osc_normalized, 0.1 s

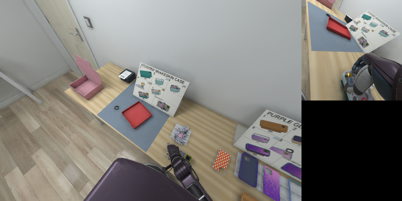R 285 26 52, 2 9 -100, 79 61 7, 12, tips 14 22 90, 14 57 91, 5 37 62, -8 34 55, -18 33 50. Base. Camera 111 40 771, 49 34 -80, 56 -83 0

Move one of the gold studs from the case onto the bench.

[-0.002, 0.000, -0.028, 0.000, 0.000, 0.000, 0.69, 0.000, 0.000, 0.000, 0.000, 0.000, 0.000, 0.000, 0.000, 0.000, 0.000, 0.000, 0.000, 0.000, 0.000, 0.000, 0.000, 0.000, 0.000]
